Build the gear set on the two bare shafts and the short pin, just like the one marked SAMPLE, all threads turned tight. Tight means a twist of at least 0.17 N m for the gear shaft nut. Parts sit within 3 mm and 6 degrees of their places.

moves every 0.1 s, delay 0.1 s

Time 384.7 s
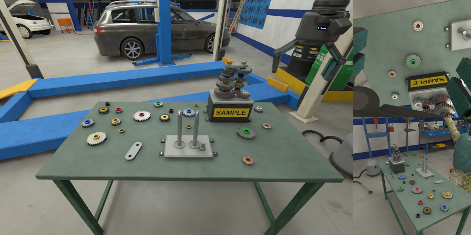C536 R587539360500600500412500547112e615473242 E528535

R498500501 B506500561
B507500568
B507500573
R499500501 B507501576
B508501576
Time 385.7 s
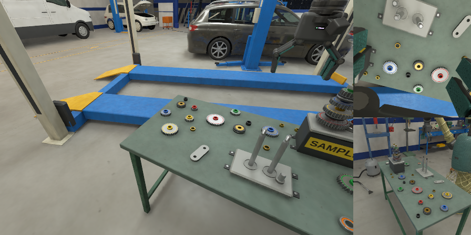C536 R586539360501600500412501547112e615473242 E528535

B503500526
R501499498 B501500512
R501499498
R501499498
hold
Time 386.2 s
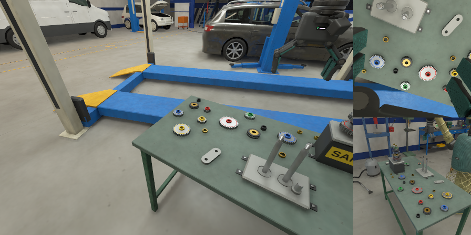C536 R587539360501600500412500547112e615473244 E528535

hold
hold
hold
E495500
E474500
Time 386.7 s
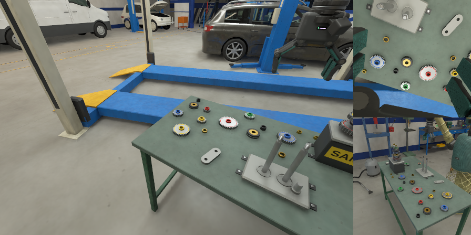C536 R587539360500600500412500547112e615473244 E528535

E441500
E408500
E388500
E385500
E402500
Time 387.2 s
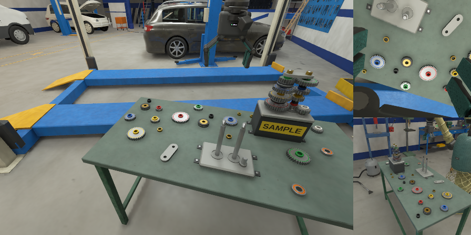C536 R530539384500600500401500510112e600473287 E505535

E435500
hold
hold
hold
hold
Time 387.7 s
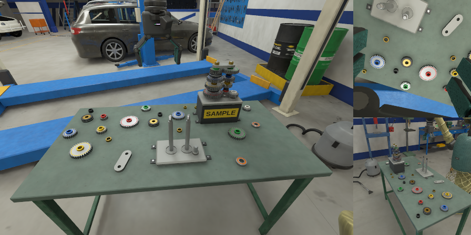C536 R485539386500600500402500481112e579473313 E489535

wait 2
R503503499499498500460
R508508498498496500460
R514514497496494499460
R519518495495491499469
R525524494493488498500
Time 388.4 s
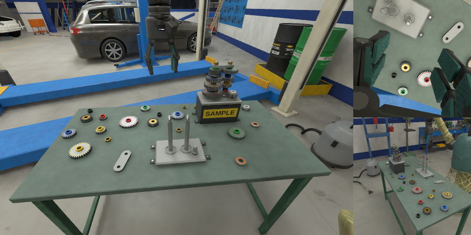C536 R489544385501600496403500474065e582475315 E489535

R531529493492485497500e524518513
R534533492491484496500e525520514
R535534491491484495500e523519512
R535533492492483495500e520517511
R535533492492483494500e518517510
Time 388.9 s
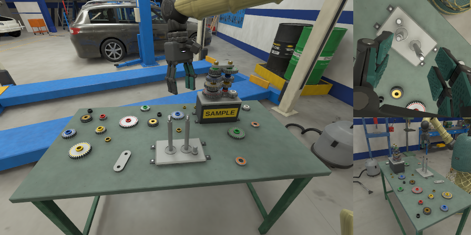C536 R506560381510598483415500448061e595484321 E489535

R535533492492484494500e516516509
R535533492493484493500e514515508
R535533492493483492500e513514507
R535532492493483492500e512513507
R535533492494483492500e511512506
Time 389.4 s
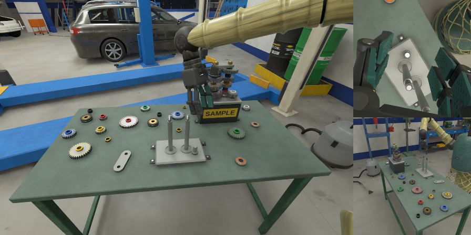C536 R526579377528593476435500424061e604493325 E489535

R535533492495483492500e510512505
R535533492496483491500e510512504
R535532493496484491500e509510504
R535533493496484491500e508510504
R536533493497483490500e508510504
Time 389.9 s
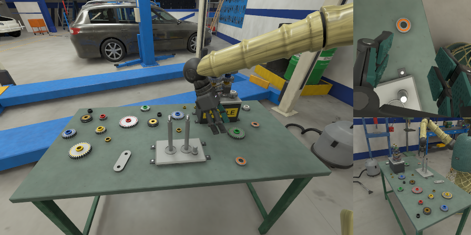C536 R545597373549585479462499408061e611500328 E489535

R535533493498483490500e507510504
R535532493499483490500e507509503
R534532493499483490500e507509503
R533530493499484491500e506509503
R527525494500487492500e505507502
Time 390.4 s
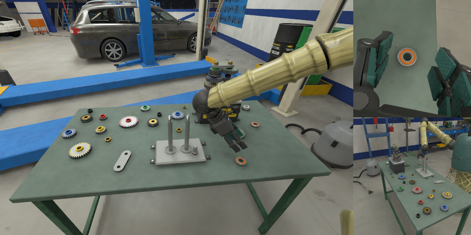C536 R564615369568573494492499400061e615506330 E489535

R521520496501489494500
R514514497501492496500
R510509498501495497500
R505504499
hold
